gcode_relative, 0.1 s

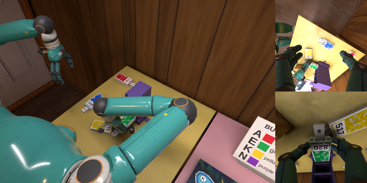R 383 -75 54, 31 -5 -95, 17 99 1, 50, tips 0 -35 145, 12 31 147, -12 31 146. L 405 221 258, 3 -9 -100, 96 29 0, 102, tips 0 60 146, 12 -59 147, -12 -59 147. Base. Camera -21 -403 832, 61 34 -72, 49 -87 0

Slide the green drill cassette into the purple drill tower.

T1 G91 G1 X11.7 Y-2.1 Z-0.2 A0.0 B0.0 C0.0 S35.1
T2 G91 G1 X0.0 Y0.0 Z0.0 A0.0 B0.0 C0.0 S102.5
